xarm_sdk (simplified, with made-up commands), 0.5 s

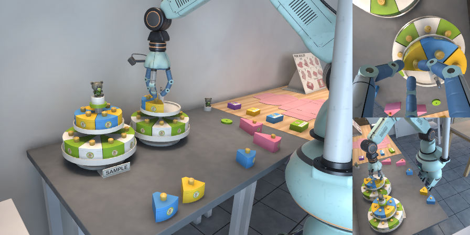R 504 226 204, -1 0 -100, 57 -82 0, 28, tips 0 -22 146, 19 11 146, -19 11 146. Base. Camera -232 819 455, 68 -65 -34, -67 -74 5
arm.set_servo_cartesian([504.4, 225.5, 203.6, -180.0, 0.4, 34.6])
arm.set_gripper_position(168)
arm.move_thumb(0.0, -22.3, 146.4)
arm.move_index(18.9, 11.1, 146.1)
arm.move_middle(-18.9, 11.3, 146.2)
base.move(0.0, 0.0, 0.0)

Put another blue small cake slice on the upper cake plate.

arm.set_servo_cartesian([406.4, 296.6, 171.2, -179.7, 0.5, 49.6])
arm.set_gripper_position(175)
arm.move_thumb(0.0, -22.4, 146.4)
arm.move_index(19.0, 11.0, 146.0)
arm.move_middle(-19.0, 11.2, 146.2)
base.move(-0.1, 0.2, 0.0)
